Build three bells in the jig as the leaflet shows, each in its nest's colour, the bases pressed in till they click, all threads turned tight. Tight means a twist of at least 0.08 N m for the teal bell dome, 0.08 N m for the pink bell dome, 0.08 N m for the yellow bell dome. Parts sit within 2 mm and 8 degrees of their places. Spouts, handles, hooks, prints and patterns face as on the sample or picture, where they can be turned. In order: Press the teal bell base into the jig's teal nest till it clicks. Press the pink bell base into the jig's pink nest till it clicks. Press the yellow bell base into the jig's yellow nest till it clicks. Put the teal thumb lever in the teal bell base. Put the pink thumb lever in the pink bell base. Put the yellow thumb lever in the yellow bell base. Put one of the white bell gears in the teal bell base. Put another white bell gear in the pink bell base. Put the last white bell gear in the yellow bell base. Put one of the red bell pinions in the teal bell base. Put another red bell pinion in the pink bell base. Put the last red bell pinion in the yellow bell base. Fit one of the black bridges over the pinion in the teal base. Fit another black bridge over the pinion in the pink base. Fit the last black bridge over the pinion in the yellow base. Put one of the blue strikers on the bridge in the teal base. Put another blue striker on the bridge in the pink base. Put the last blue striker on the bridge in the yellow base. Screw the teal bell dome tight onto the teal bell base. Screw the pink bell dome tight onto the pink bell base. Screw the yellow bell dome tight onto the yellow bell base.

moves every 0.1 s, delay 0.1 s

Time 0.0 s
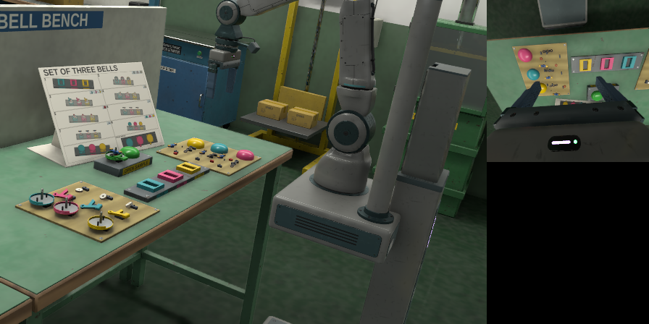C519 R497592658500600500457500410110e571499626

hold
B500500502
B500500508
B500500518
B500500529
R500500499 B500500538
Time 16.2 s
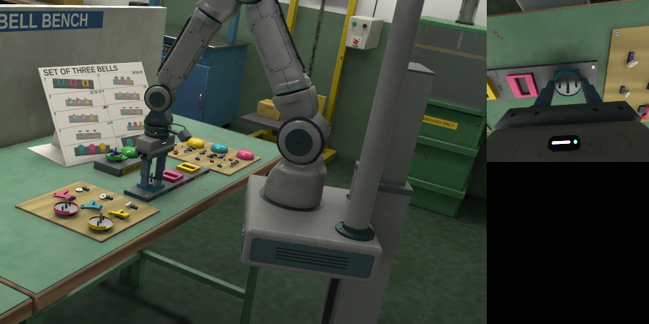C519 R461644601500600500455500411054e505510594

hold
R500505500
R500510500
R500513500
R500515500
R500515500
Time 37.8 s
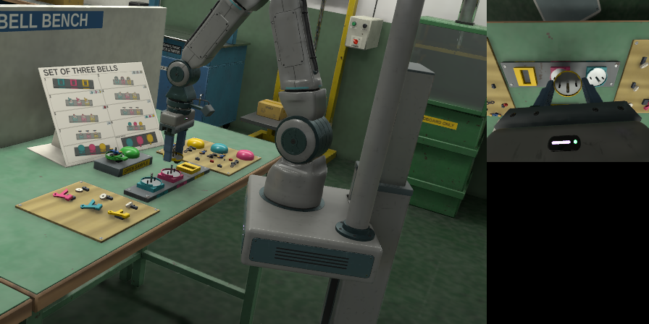C519 R473631620499600500462500408054e522503597

R517505553501504499500
R513514543501503500500
R509522530501502500500
R504522515500502500500
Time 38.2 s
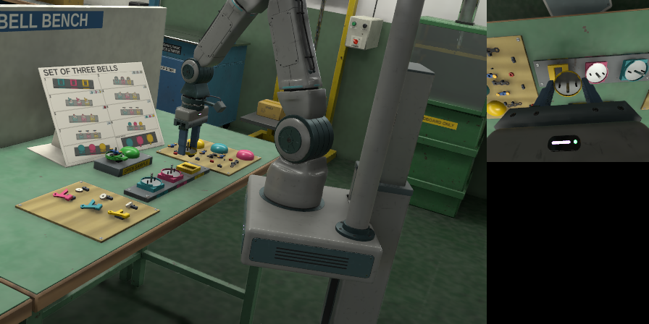C519 R480633640500600500457500410054e522506606

R502518506
R500510501
R500504499
hold
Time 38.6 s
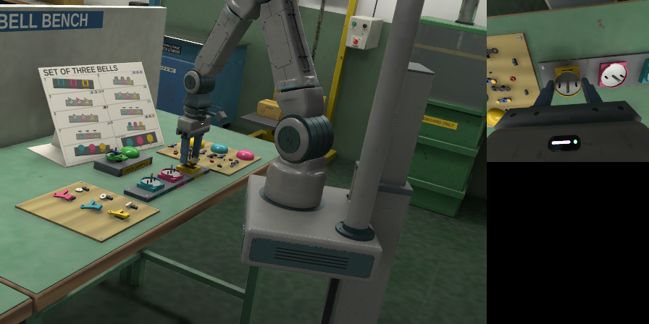C519 R482641644500600500455500411054e517509612

hold
hold
R501502500
R501505500
R501507500500499500500
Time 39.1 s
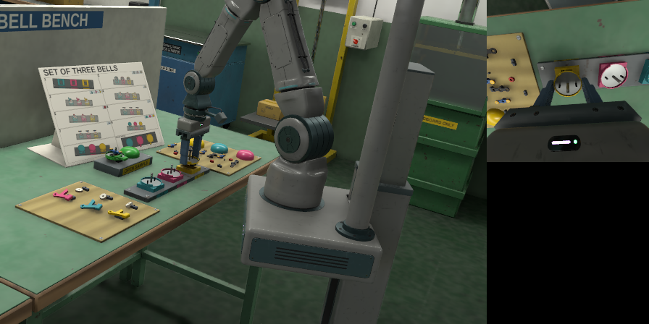C519 R482641644500600500455500411054e517509612

R500506500
R500507500
R500507500e498504506
R500505500
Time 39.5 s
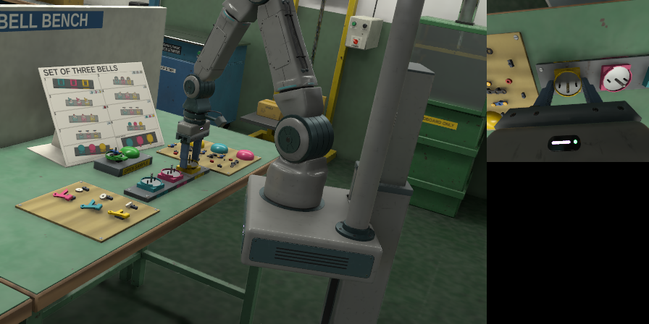C519 R482644644500600500456500410054e516510613

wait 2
R500501500
hold
R500504500
R500508500
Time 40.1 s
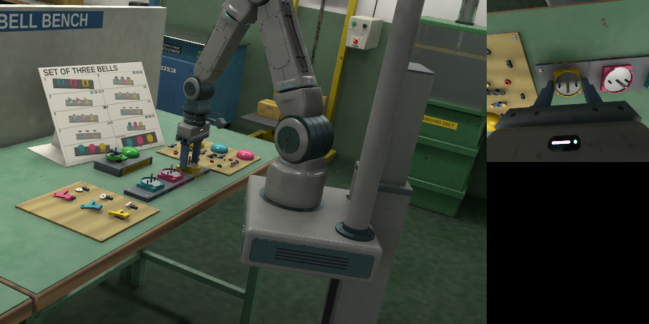C519 R482645644500600500456500410054e516511615

R500512500
R500516500
R500516500
R500516500
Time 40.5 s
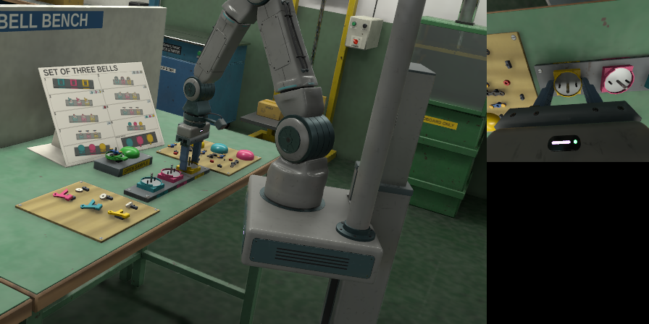C519 R482646644499600500456500410054e515511615

hold
hold
R500513500
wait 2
R500506500
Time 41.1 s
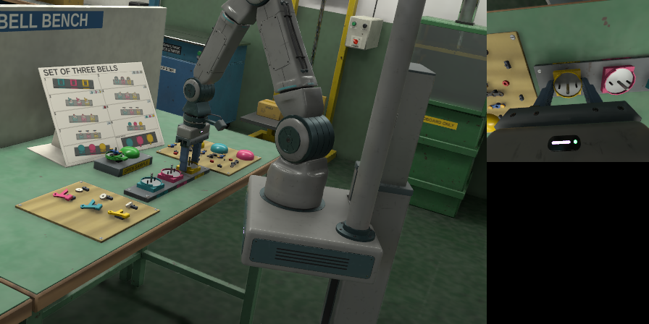C519 R482646644499600500456500410054e515512615

R501500500500500500500
R501499500
hold
hold
R500499500500500500510
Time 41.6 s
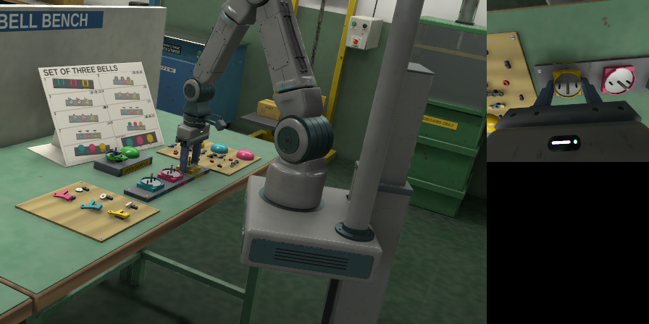C519 R482646644499600500456500410054e515512615

R500500500500500500509
R500500500
hold
hold
hold
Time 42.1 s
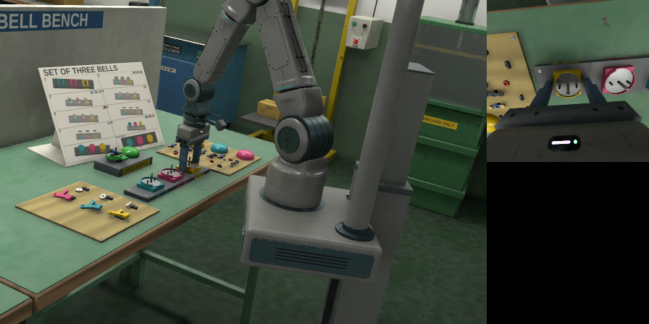C519 R482646644499600500456500410063e515512615

hold
R500492500
R500484500
R500473499
R498468496500500500462
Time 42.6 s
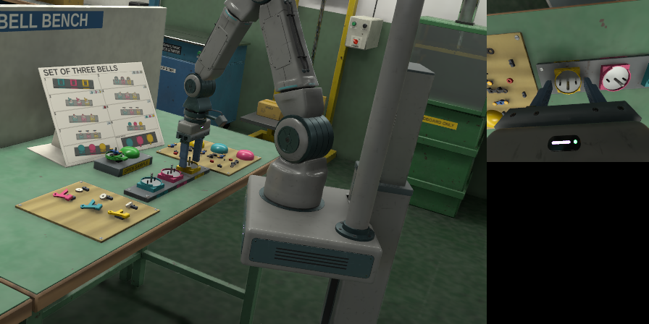C519 R482642644499600500456500410063e517510613

R492472484501499499500
R486481470502499498500
R481491457504498498500
R478497450505498498500
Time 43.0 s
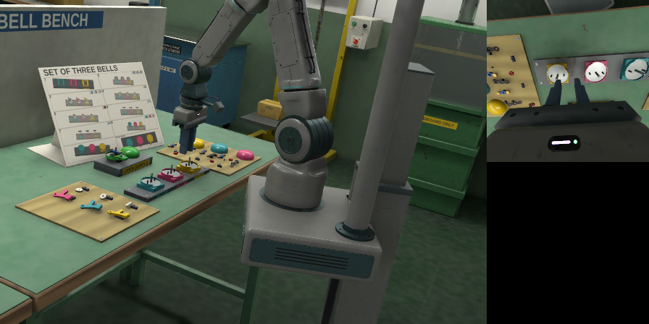C519 R478632636501600502457503410025e522505604

R476500447505498497500
R475501446504498497500
R475500446504498497500
R476500446505498497500
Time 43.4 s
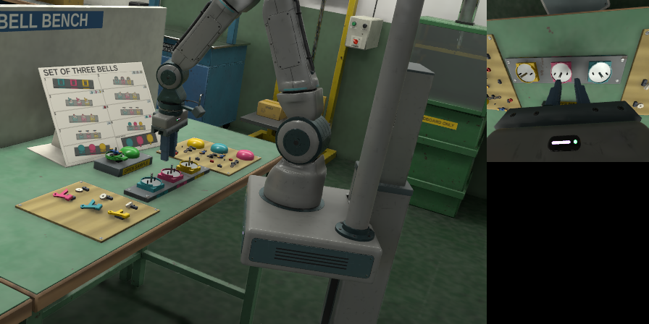C519 R467632615505599509460510409025e517505594

R476500447505498497500
R476501447505498497500
R476500447504498497500e478510481
R476500446504497497500
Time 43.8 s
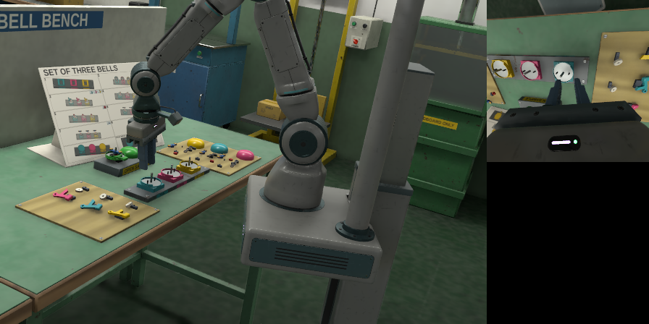C519 R456631594509598516463519409025e509507585

R476500447504497497500
R476501447505498497500
R476504447505498497500
R477507449505498497500
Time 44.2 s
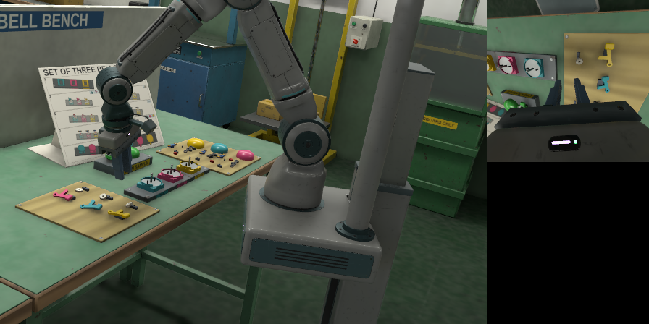C519 R445631573514596523467526409025e499513576

R481515457504498497500
R485522468504498497500
R491523482
R496518492502499499500
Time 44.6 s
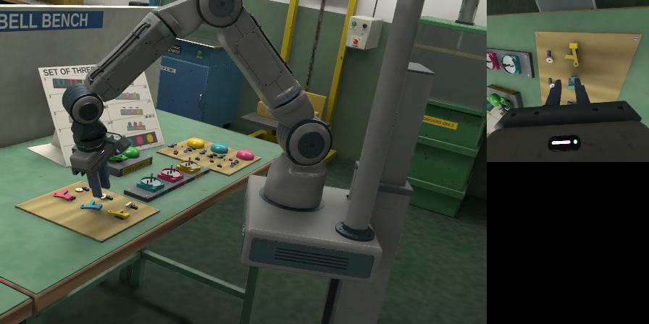C519 R437638558518594529471533410025e488523566

R500509499
R500503500
hold
hold
R501505502
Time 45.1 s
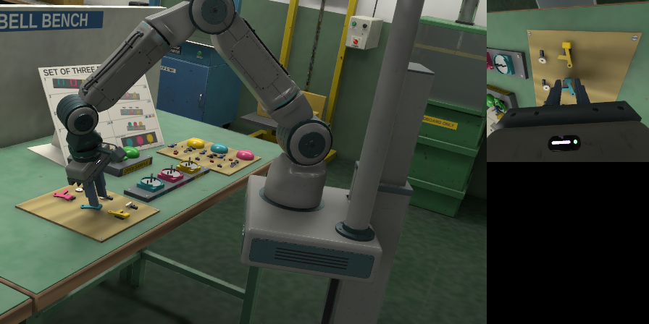C519 R436641557518594531472535410025e484527563

R501510504
R502513505
R502511504
R501507503499500501500
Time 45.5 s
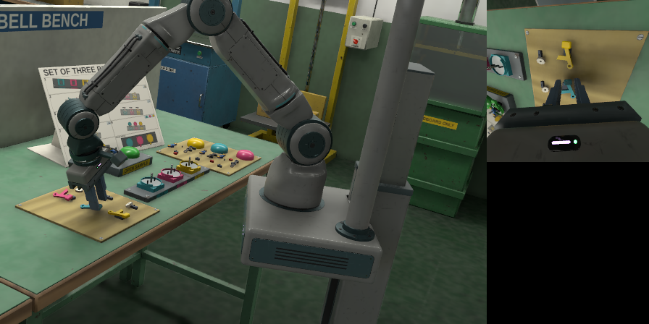C519 R437645558518594530472535410025e483528563

R500503502
R500501501500500500500
hold
hold
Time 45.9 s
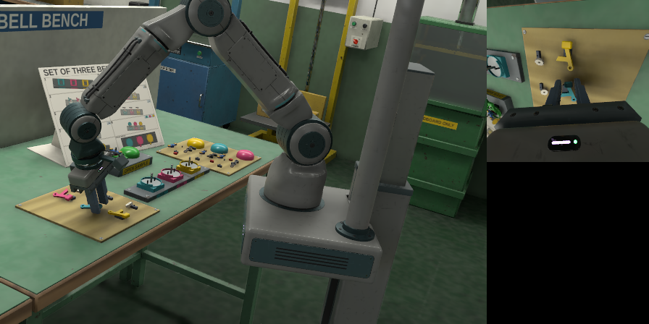C519 R437647559517594530472534410025e483528564

R501500500500500500484
hold
R500500500
hold
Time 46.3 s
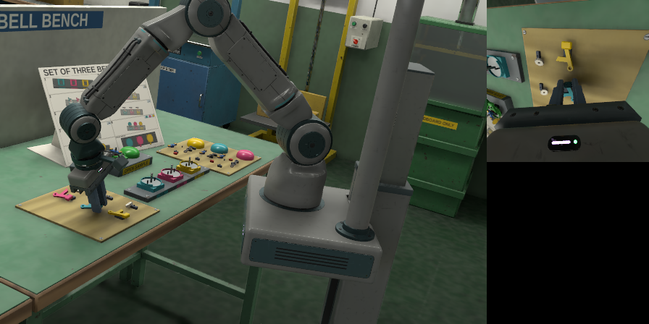C519 R437647558517594530472534410016e483528563

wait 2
R500496500
R500491500
R500485499
R501481501
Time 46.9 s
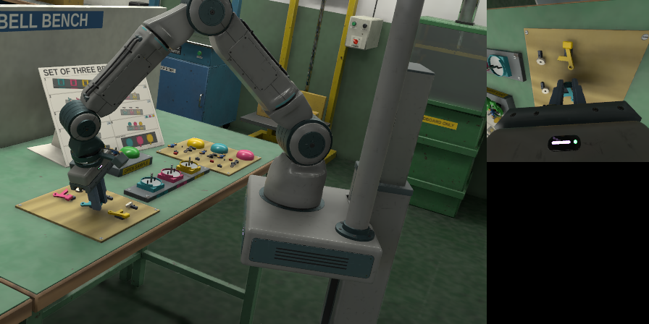C519 R437644558517594530472534410016e483528564

R504476505498501501500
R508474512496502503500
R517478523494503504500
R525486532493503505500
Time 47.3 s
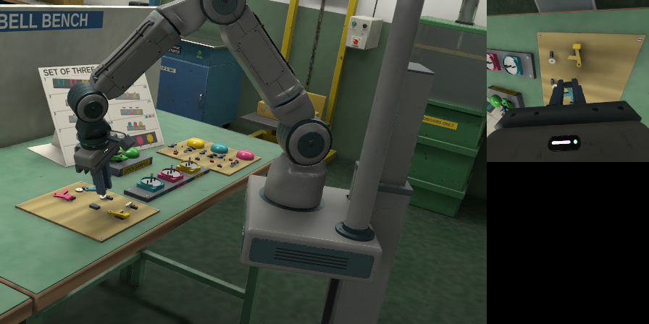C519 R439635561515595527469530410016e489521567

R531493541492504505500
R534497546491504505500
R536499548491504505500
R536500547492504505500
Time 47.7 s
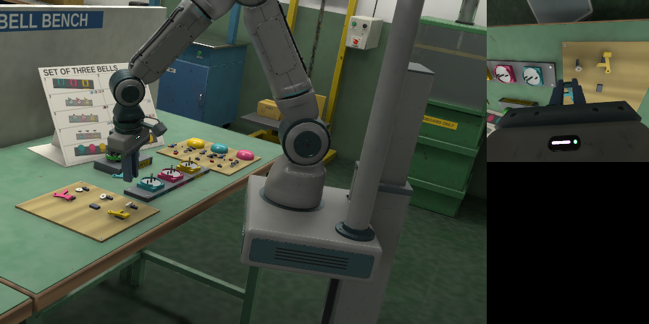C519 R453633577508599515463517409016e503510577

R533501543492504504500
R528502538492504504500
R520505527493504504500
R512507516495503503500
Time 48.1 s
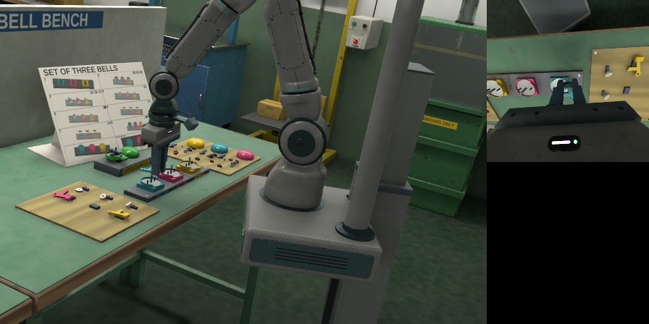C519 R467633593502600503457504410016e516504586

R505506506
hold
R500500500500500500500
R500500500
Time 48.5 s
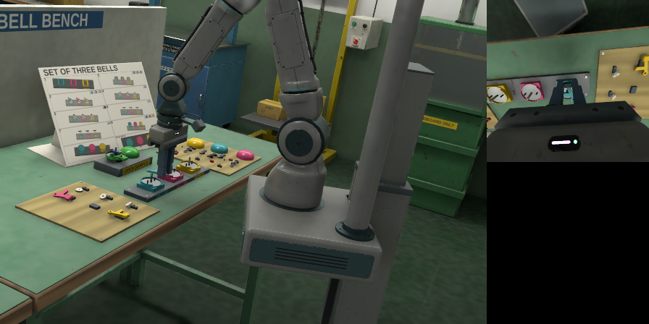C519 R469635596500600500455500411016e518504589

hold
R500503499499500499500
R500507499499501498500
R500511500499501497500
R500513500
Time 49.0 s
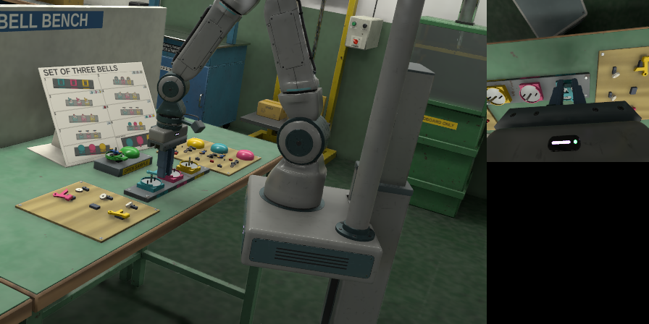C519 R469636595501600499455500411016e516505590

R500512500
R500508500
R500506500
R500505500
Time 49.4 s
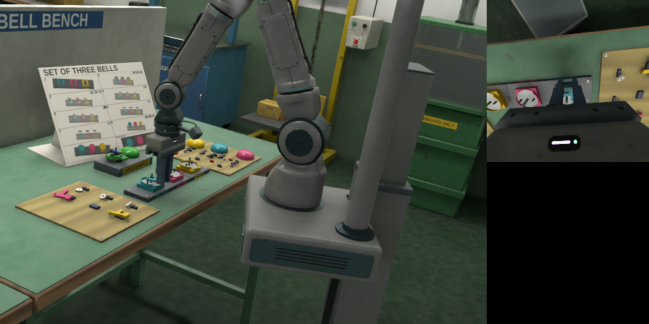C519 R469641595503600499454500411016e511507591

R500506500
R500505500
hold
R500501500
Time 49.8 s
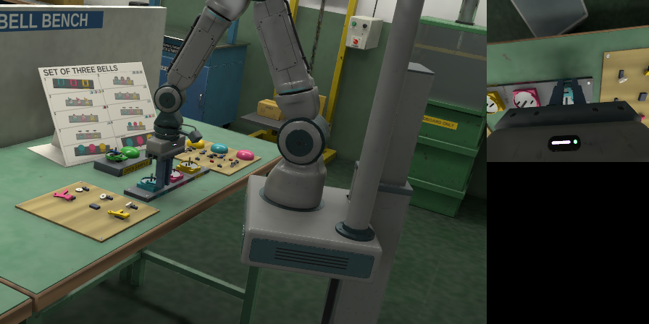C519 R469643595503600499454500411016e509508592

hold
hold
R500500500500500500510
R500500500500500500507
hold
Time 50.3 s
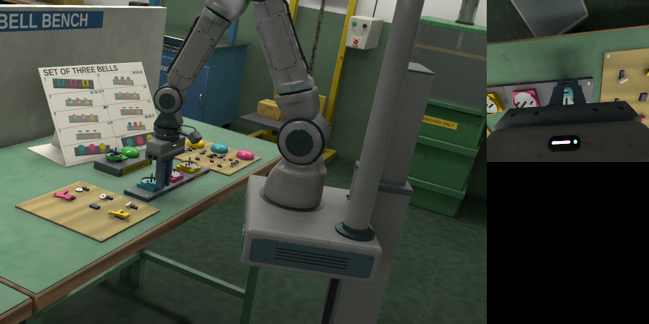C519 R469643595502600499454500411025e509508592

hold
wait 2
R500493500
R500485500
R498476499
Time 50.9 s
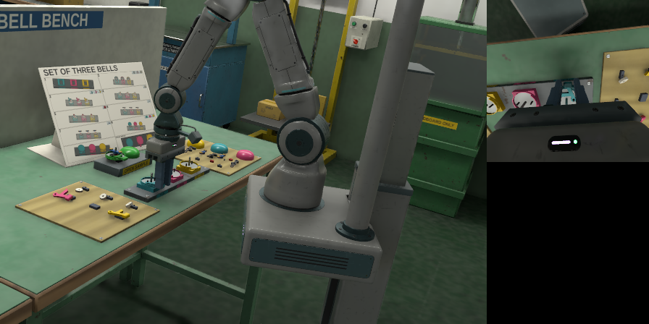C519 R469643595503600499454500411023e510508591

R493473496500500500503
R481478488500501500500
R469486480500502500500
R459494474500503500500
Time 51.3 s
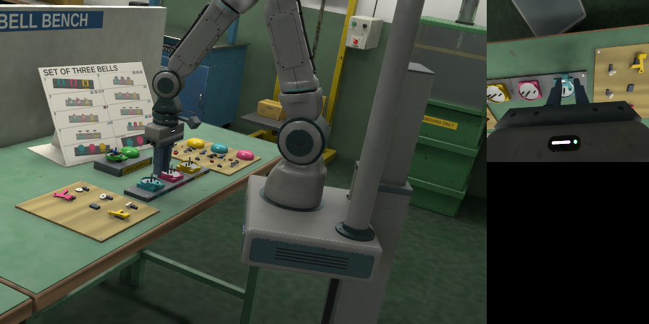C519 R466633594502600499454500411023e516505589

R455498471500503501500e472512495
R453500470500503501500e469515494
R453501470500503501500e469517492
R453501470500503501500
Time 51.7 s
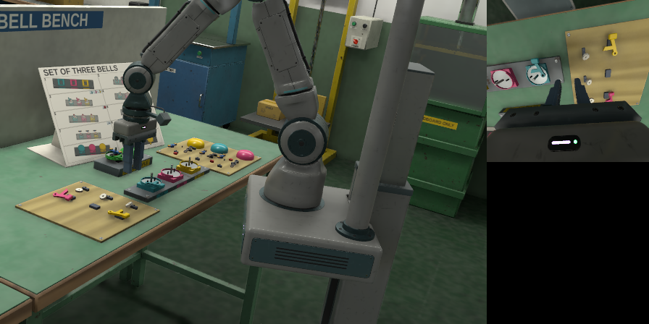C519 R447631583502600499450500413026e506509587

R454501471500503501500
R456504473500503501500
R460509475500503501500
R468516480500503501500
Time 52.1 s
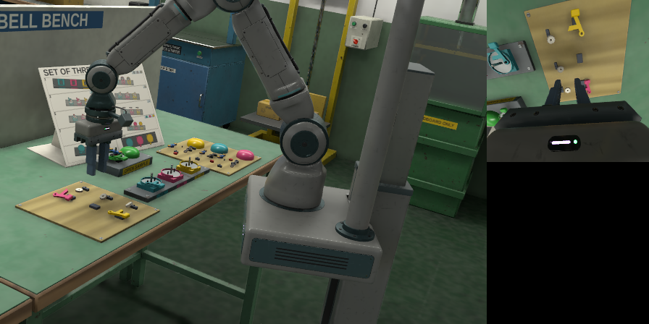C519 R428632573501600499447500415026e493517583

R477520485500503501500
R487520492
R494516496500501501500
R499509500
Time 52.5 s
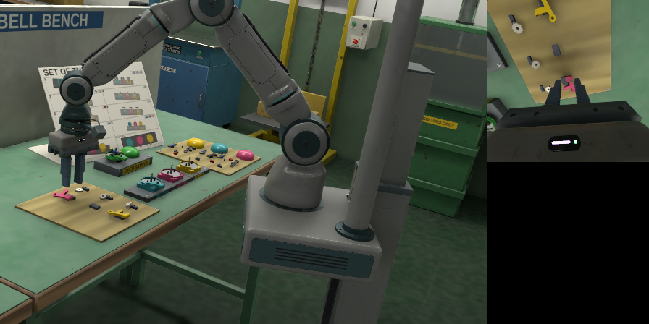C519 R418639567501600499444500417026e484525579

hold
hold
hold
hold
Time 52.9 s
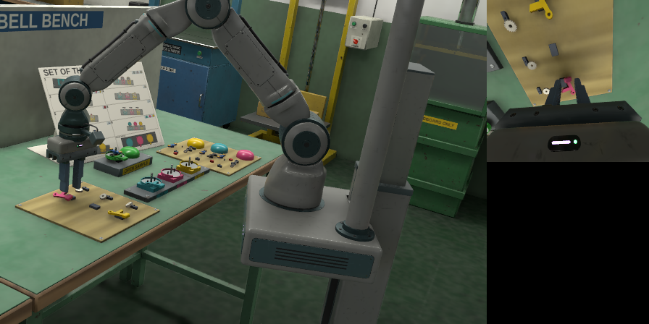C519 R417641567500600500443500418026e483526579

R500500499505500498496
R500500498510499496500
R499501496514499494500
R499502497516499492500
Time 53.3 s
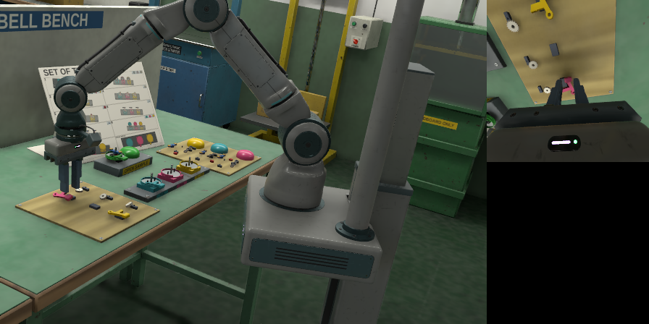C519 R417641566504600508444509418022e482527575

R498501497518498492500
R498501496518498492500
R499500497516498493500
R500502499513499494500
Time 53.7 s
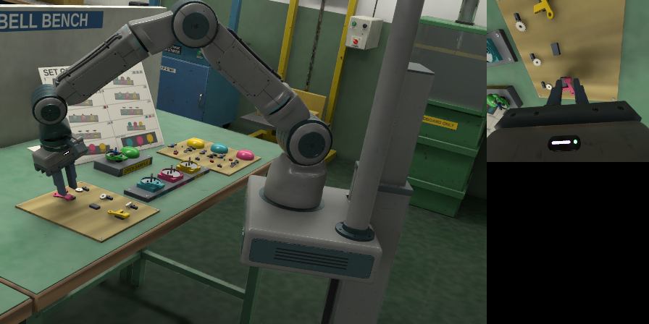C519 R416642565516594531448534422022e477535563

R501505502508499496500
R502509504
R502511506
R502510505
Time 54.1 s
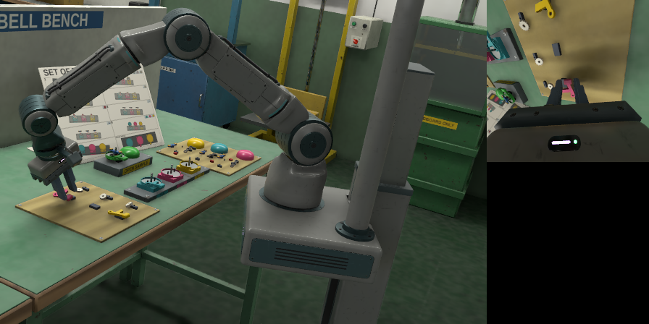C519 R417644565520590539451544425022e474541558

R501507503
R501504502
hold
hold
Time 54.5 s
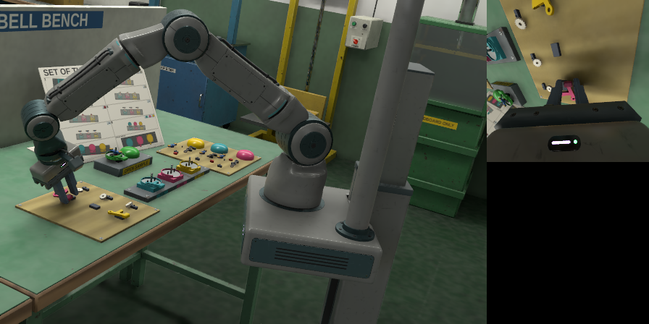C519 R417646567520590539451544425022e474541558

R500501500500500500487
hold
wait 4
R500497500
R500492499
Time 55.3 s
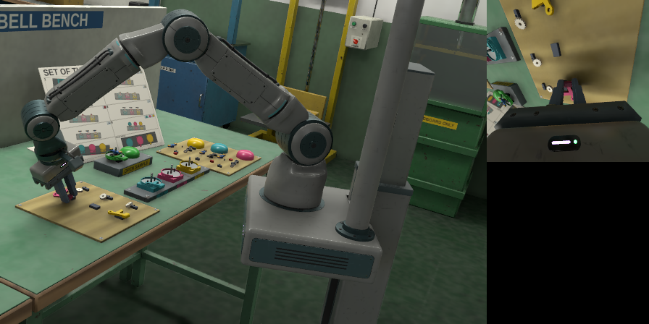C519 R417647567520590539451544425015e474542558

R500486499
R501482500
R504476504499500500500
R510471510497500501500
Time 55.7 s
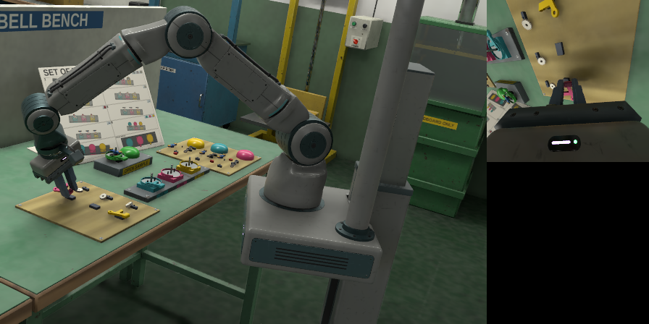C519 R417642566520590539451544425015e475539559

R521474520495499502500
R531482528493499502500
R538491534493499502500
R540496536492498502500
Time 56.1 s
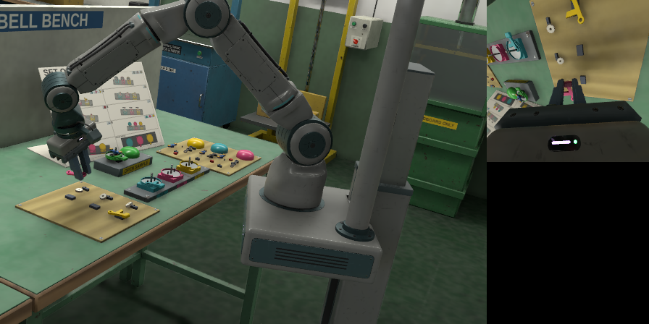C519 R425632573517592534451538422015e484526565

R542499537492498503500
R542500538492498503500
R542500538492498503500
R541499538492498503500
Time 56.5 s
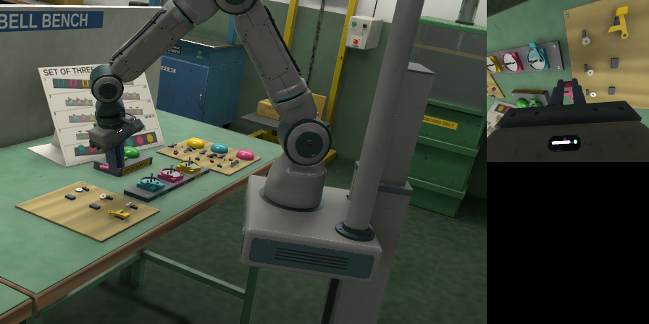C519 R443632587512596524451527417015e498514575

R541499538492499503500
R541499538492499502500
R542500538492498502500
R541500537493498503500
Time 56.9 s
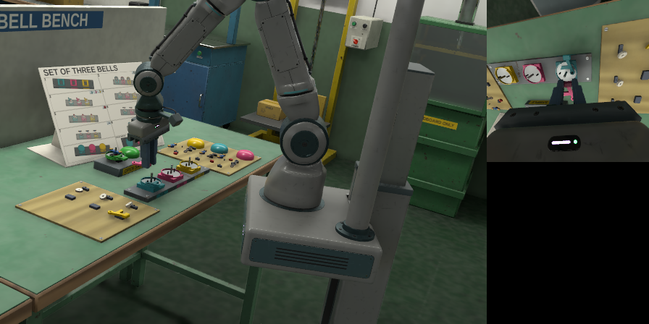C519 R460632601507599513452515413015e512506585

R537501533493498503500
R531503528493498503500
R521506520494499502500
R513507512
